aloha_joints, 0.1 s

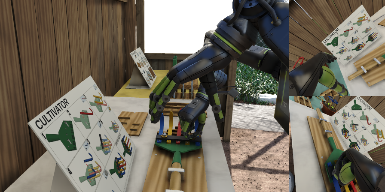R joints 110 36 -115 131 57 -50 68, 380 -33 53, 0 0 -100, 75 66 0, 0, tips 22 45 102, 19 56 107, 6 45 63, -10 43 56, -22 42 51. L joints 95 73 -52 118 86 -101 42, 403 329 272, 0 0 -100, -100 0 0, 96, tips 15 12 123, 21 -106 124, 4 -106 125, -13 -107 122, -28 -104 102. Torso joints 327. Base. Camera 406 814 451, 16 -95 -28, -99 -16 -1
[1.666, 1.270, -0.904, 2.057, 1.495, -1.766, 0.727, 1.00, 0.015, 0.012, 0.123, 0.021, -0.106, 0.124, 0.004, -0.106, 0.125, -0.013, -0.107, 0.122, -0.028, -0.104, 0.102, 1.917, 0.633, -2.008, 2.287, 1.002, -0.866, 1.194, 0.00, 0.022, 0.045, 0.102, 0.019, 0.056, 0.107, 0.006, 0.045, 0.063, -0.010, 0.043, 0.056, -0.022, 0.042, 0.051, 0.327, 0.000, 0.000, 0.000]

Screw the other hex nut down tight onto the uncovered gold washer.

[1.667, 1.268, -0.904, 2.057, 1.494, -1.767, 0.728, 1.00, 0.015, 0.012, 0.123, 0.021, -0.106, 0.124, 0.004, -0.106, 0.125, -0.013, -0.107, 0.122, -0.028, -0.104, 0.102, 1.919, 0.642, -2.011, 2.292, 1.003, -0.867, 1.191, 0.00, 0.019, 0.042, 0.104, 0.020, 0.052, 0.104, 0.006, 0.044, 0.067, -0.010, 0.041, 0.060, -0.021, 0.041, 0.053, 0.327, 0.000, 0.000, 0.000]
